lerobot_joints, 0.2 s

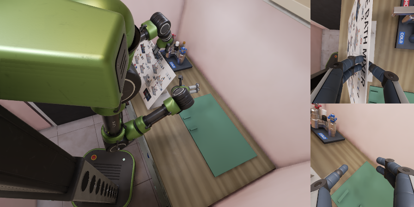R joints 63 -13 133 46 -92 28, 388 -542 1045, 70 -59 -39, -38 -78 50, 66, tips 0 -42 145, 12 41 147, -12 40 147. L joints -54 64 41 -6 -71 163, 561 -352 1100, 17 23 -96, 42 -89 -14, 0, tips 0 10 146, 12 -5 145, -12 -7 146. Torso joints 663. Base. Camera -175 -321 1671, 56 -4 -82, 5 -100 8
{"right_j1.pos": 62.9, "right_j2.pos": -12.6, "right_j3.pos": 132.6, "right_j4.pos": 45.6, "right_j5.pos": -92.2, "right_j6.pos": 27.6, "right_grip.pos": 52, "right_thumb_x.pos": 0.0, "right_thumb_y.pos": -42.3, "right_thumb_z.pos": 145.3, "right_index_x.pos": 11.5, "right_index_y.pos": 41.2, "right_index_z.pos": 146.6, "right_middle_x.pos": -11.5, "right_middle_y.pos": 40.5, "right_middle_z.pos": 146.8, "left_j1.pos": -53.7, "left_j2.pos": 63.7, "left_j3.pos": 41.3, "left_j4.pos": -5.6, "left_j5.pos": -70.7, "left_j6.pos": 163.0, "left_grip.pos": 0, "left_thumb_x.pos": 0.0, "left_thumb_y.pos": 10.4, "left_thumb_z.pos": 145.7, "left_index_x.pos": 11.5, "left_index_y.pos": -4.8, "left_index_z.pos": 144.6, "left_middle_x.pos": -11.5, "left_middle_y.pos": -6.7, "left_middle_z.pos": 145.5, "t1.pos": 663.1, "forward.pos": 0.0, "left.pos": 0.0, "turn_left.pos": 0.0}

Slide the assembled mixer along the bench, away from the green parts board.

{"right_j1.pos": 62.9, "right_j2.pos": -12.5, "right_j3.pos": 132.5, "right_j4.pos": 45.6, "right_j5.pos": -92.2, "right_j6.pos": 27.7, "right_grip.pos": 53, "right_thumb_x.pos": 0.0, "right_thumb_y.pos": -42.4, "right_thumb_z.pos": 146.0, "right_index_x.pos": 11.5, "right_index_y.pos": 42.1, "right_index_z.pos": 146.5, "right_middle_x.pos": -11.5, "right_middle_y.pos": 41.1, "right_middle_z.pos": 146.8, "left_j1.pos": -53.6, "left_j2.pos": 63.2, "left_j3.pos": 41.5, "left_j4.pos": -5.5, "left_j5.pos": -70.3, "left_j6.pos": 163.1, "left_grip.pos": 2, "left_thumb_x.pos": 0.0, "left_thumb_y.pos": 12.4, "left_thumb_z.pos": 145.7, "left_index_x.pos": 11.5, "left_index_y.pos": -7.8, "left_index_z.pos": 144.6, "left_middle_x.pos": -11.5, "left_middle_y.pos": -9.7, "left_middle_z.pos": 145.5, "t1.pos": 662.8, "forward.pos": -0.1, "left.pos": -0.1, "turn_left.pos": 0.0}
